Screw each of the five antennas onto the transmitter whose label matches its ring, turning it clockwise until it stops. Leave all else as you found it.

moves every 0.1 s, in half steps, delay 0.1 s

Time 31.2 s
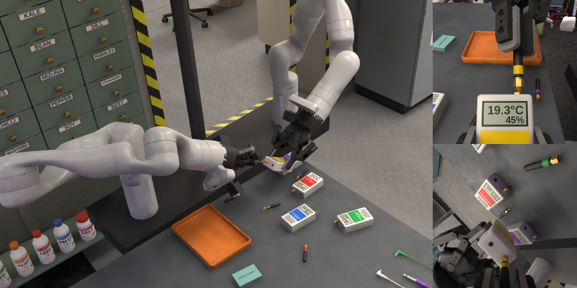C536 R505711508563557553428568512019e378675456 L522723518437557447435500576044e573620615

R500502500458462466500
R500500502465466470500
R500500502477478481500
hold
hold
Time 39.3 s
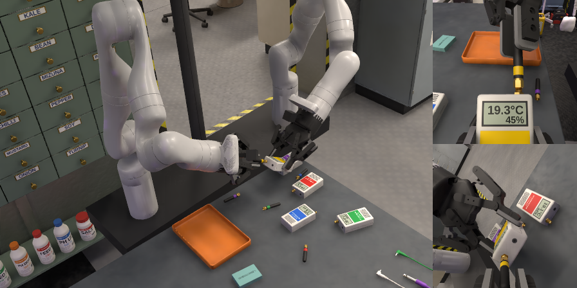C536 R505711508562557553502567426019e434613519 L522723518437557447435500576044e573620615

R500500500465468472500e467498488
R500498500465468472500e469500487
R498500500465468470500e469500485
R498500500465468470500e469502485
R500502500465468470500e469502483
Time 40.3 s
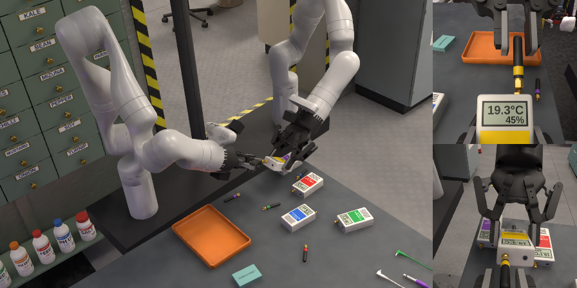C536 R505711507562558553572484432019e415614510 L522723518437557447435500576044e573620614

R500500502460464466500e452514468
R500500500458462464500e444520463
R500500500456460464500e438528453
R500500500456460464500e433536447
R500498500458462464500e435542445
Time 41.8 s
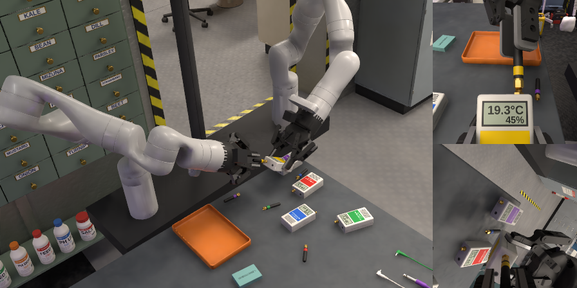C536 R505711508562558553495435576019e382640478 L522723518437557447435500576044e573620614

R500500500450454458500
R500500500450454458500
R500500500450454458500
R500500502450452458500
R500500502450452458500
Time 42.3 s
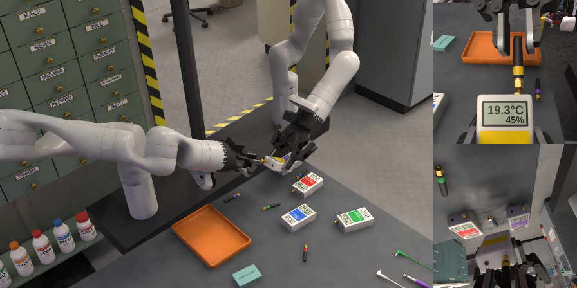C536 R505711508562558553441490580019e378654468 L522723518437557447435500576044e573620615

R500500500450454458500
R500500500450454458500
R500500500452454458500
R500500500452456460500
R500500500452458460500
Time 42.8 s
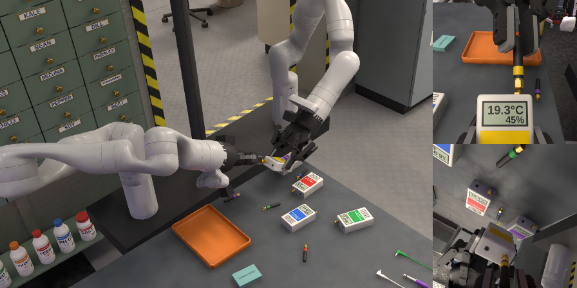C536 R505711507562557553422550538019e377669459 L522723518437557447435500576044e573620615

R500502502454456460500
R500500500454458462500
R500500500454460464500
R500500502460464468500
R502500500467470474500
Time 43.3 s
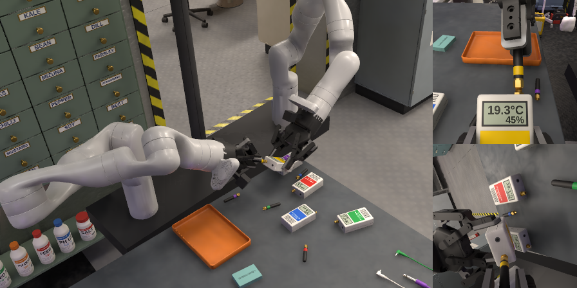C536 R505711508563557553443580481019e380684452 L522723518437557447435500576044e573620614

R500500500479482483500
R500500500494494494500
hold
R500500500500500502481
hold
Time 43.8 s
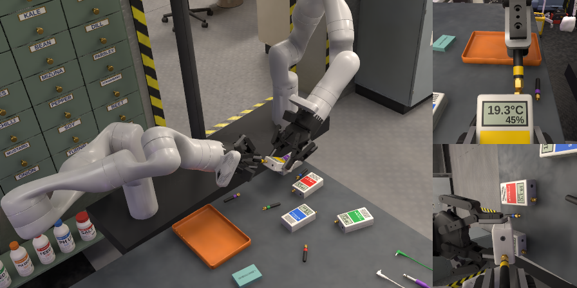C536 R505711508562558553451581469019e381686451 L522723518437557447435500576044e573620614

hold
hold
hold
hold
R500500500502502500500
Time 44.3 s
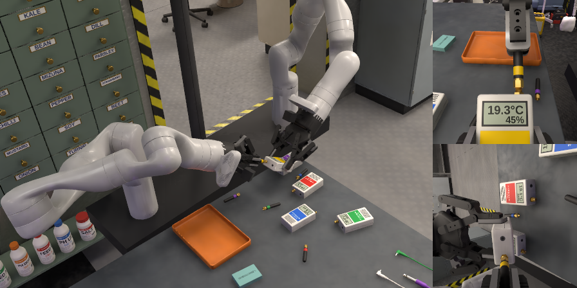C536 R505711508562558553451581469008e381686450 L522723518437557447435500576044e573620614

R500500500512512509500
R500500500527524523500
R500500500538534532500
R500500500542540536500
R500500500544542538500
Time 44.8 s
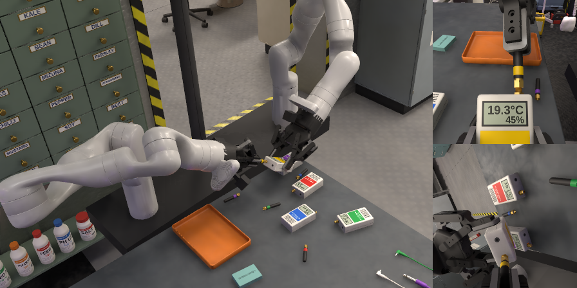C536 R505711508562557553430571505008e379678454 L522723518437557447435500576044e573620614

R500500500546542540500
R500500500546544540500
R500500500546544540500
R500500500548544542500
R500500500548546542500
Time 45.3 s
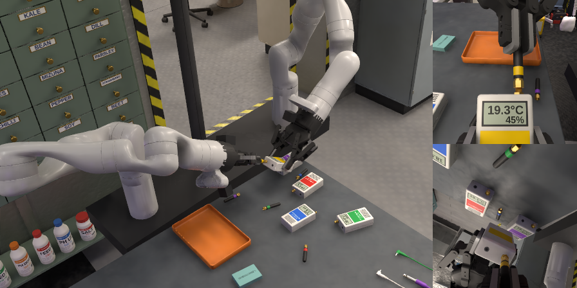C536 R505711508562557554425525561008e377663462 L522723518437557447435500576044e573620614

R500500500548546542500
R500500500550546544500
R500500500550548544500
R500500502548548544500
R500500500550546544500
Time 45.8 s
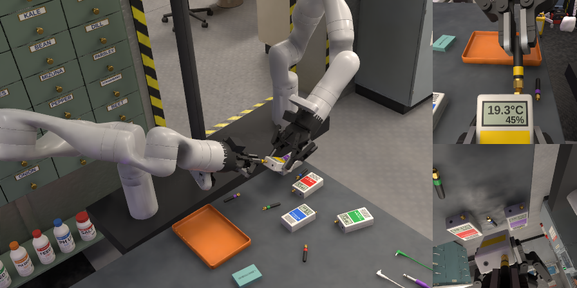C536 R505711508562558553463463585008e379647473 L522723518437557447435500576044e573620614

R500500500550546544500
R500500500548546542500
R500500502546546542500
R500502500546544540500
R500500500546542540500e521466531
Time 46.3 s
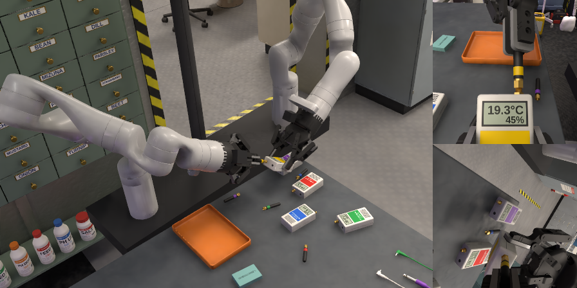C536 R505711508563557553521422559008e385635483 L522723518437557447436500576044e573620614

R500500500544540538500
R500500500542540538500
R500500500542540538500e536460542
R500500500540538536500e536464540
R500500500538536534500
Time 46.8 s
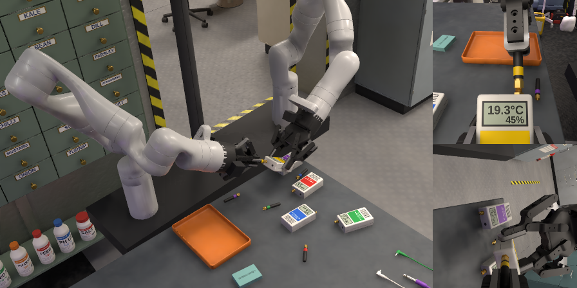C536 R505711508562557553564423507008e393626492 L522723518437557447435500576044e573620614

R500500500538536534500
R500500500538536534500
R500500500538536534500e533476530
R500502500538536532500e546472540
R500502500538534532500e556470545
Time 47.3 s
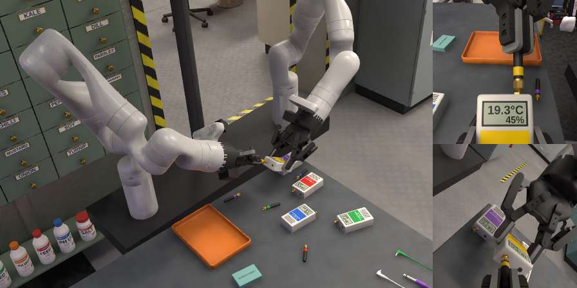C536 R505711508563557553578454458008e402619500 L522723518437557447435500576044e573620614

R500500500538536534500e558474545
R500498500538536536500e554478543
R500500500538536534500e550482538
R500500500538536532500e545488530
R500500500538534532500e539490526
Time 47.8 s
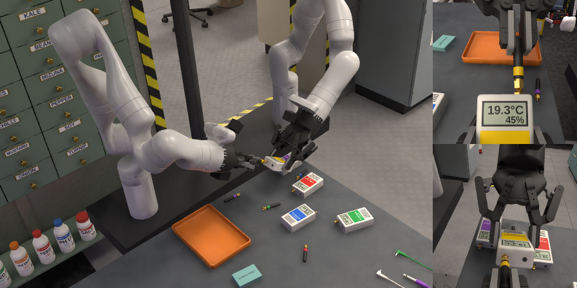C536 R505711508563557553564501423008e416614510 L522723518437557447435500576044e573620614

R500500500536532532500e537494522
R500500500536532532500e535494520
R500500500535534530500e533496518
R500502500535534530500e531498517
R500500500535532530500e531498517
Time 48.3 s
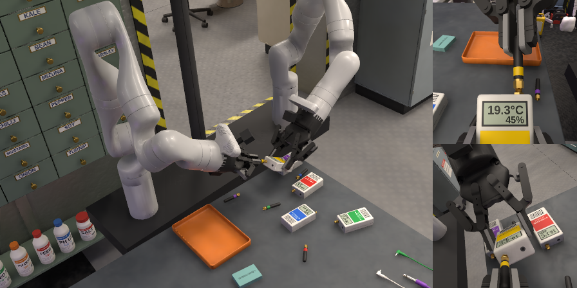C536 R505711508563557553530545416008e426613516 L522723518437557447436500576044e573620614

R500500500535532530500e531500517
R500500500535532530500e531500515
R500500500535532530500e531500515
R500500500535532530500e531502515
R500500500535532530500e531502513
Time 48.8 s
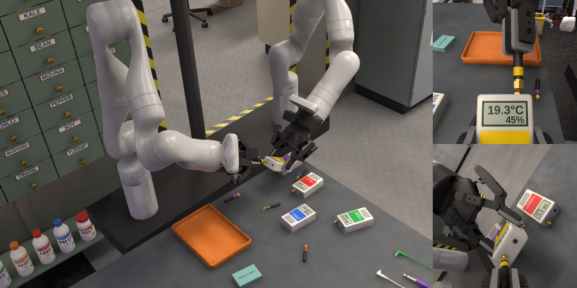C536 R505711508562558553487574435008e434613520 L522723518437557447436500576044e573620614

R500502500535532530500e533504512
R500500500535532528500e535504514
R500500500533532528500e531504513
R500500500533530528500e518502507
R500500500527524523500e510502502
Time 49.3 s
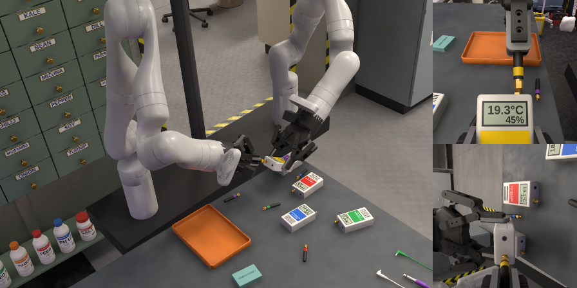C536 R505711508562558553449581472008e442614524 L522723518437557447436500576044e574620614

R500500498515514511500
R500500500
hold
hold
R500500500500500500511
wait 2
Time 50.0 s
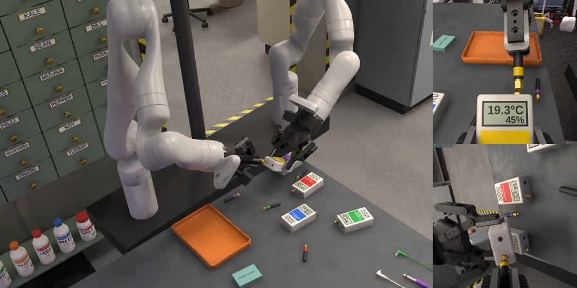C536 R505711508563557553443580480008e443614523 L522723518437557447435500576044e573620614

hold
hold
hold
R500500500494494496500
R500500500481482485500
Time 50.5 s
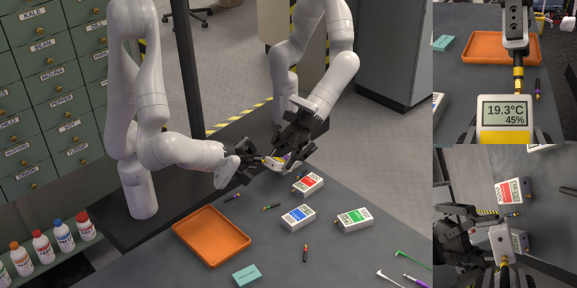C536 R505711508563557553444580479019e442614523 L522723518437557447435500576044e573620614

R500500500471474475500
R498500500467470472500e476496493
R498500500465468472500e465494488
R500500498465468470500e465496486
R502498498465468470500e467496486
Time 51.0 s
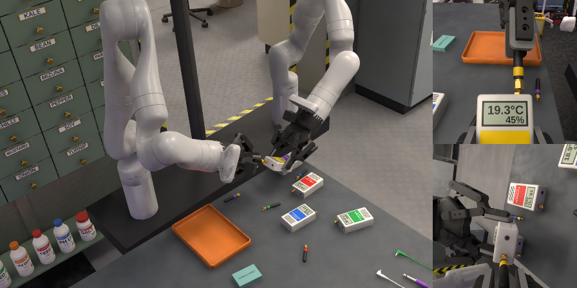C536 R505711508562557553474579444019e436613521 L522723518437557447435500576044e573620615

R500498498465468472500e467498488
R500498500465468472500e469498489
R500500500465468470500e469498487
R498500500465468470500e469500485
R498500500465468472500e469500485
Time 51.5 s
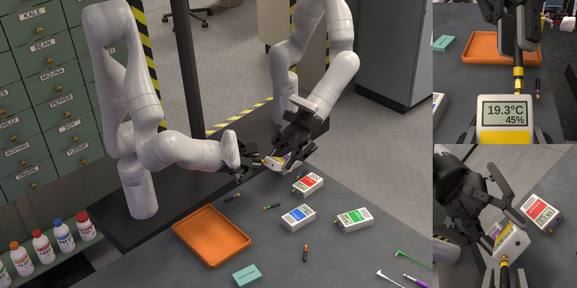C536 R505711508562557553517556419019e428613517 L522723518437557447435500576044e573620614

R500500500465466470500e469502485
R500500500465466470500e469502483
R500500498463468470500e465504484
R500500500463466470500e463504482
R500502500464466468500e463506478
